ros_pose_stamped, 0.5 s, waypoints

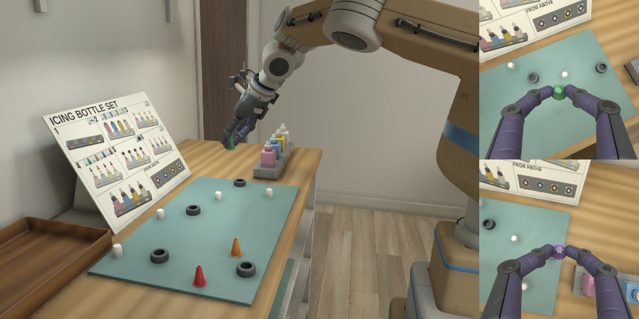R 626 -106 184, 54 8 -84, 17 -99 1, 12, tips 0 -15 146, 0 14 146. L 593 68 183, 51 -19 -84, -34 -94 0, 12, tips 0 14 146, 0 -15 146. Base. Camera 290 911 425, 30 -90 -30, -95 -32 0
right_pose: {position: {x: 0.6258, y: -0.1060, z: 0.1841}, orientation: {x: -0.955, y: -0.083, z: -0.283, w: 0.018}}
right_gripper: {position: 0.0122}
right_thumb: {thumb_x: 0.0000, thumb_y: -0.0145, thumb_z: 0.1457}
right_index: {index_x: 0.0000, index_y: 0.0143, index_z: 0.1460}
left_pose: {position: {x: 0.5932, y: 0.0681, z: 0.1833}, orientation: {x: 0.945, y: -0.165, z: 0.278, w: 0.051}}
left_gripper: {position: 0.0124}
left_thumb: {thumb_x: 0.0000, thumb_y: 0.0145, thumb_z: 0.1460}
left_index: {index_x: 0.0000, index_y: -0.0146, index_z: 0.1464}
base: {forward: 0.0000, left: 0.0000, turn_left: 0.000}

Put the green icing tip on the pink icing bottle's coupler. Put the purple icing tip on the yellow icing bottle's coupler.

right_pose: {position: {x: 0.6261, y: -0.1132, z: 0.1834}, orientation: {x: -0.956, y: -0.082, z: -0.282, w: 0.022}}
right_gripper: {position: 0.0000}
right_thumb: {thumb_x: 0.0000, thumb_y: -0.0109, thumb_z: 0.1445}
right_index: {index_x: 0.0000, index_y: 0.0092, index_z: 0.1441}
left_pose: {position: {x: 0.5927, y: 0.0606, z: 0.1840}, orientation: {x: 0.945, y: -0.166, z: 0.278, w: 0.047}}
left_gripper: {position: 0.0000}
left_thumb: {thumb_x: 0.0000, thumb_y: 0.0114, thumb_z: 0.1444}
left_index: {index_x: 0.0000, index_y: -0.0083, index_z: 0.1445}
base: {forward: -0.0158, left: -0.1128, turn_left: -0.093}
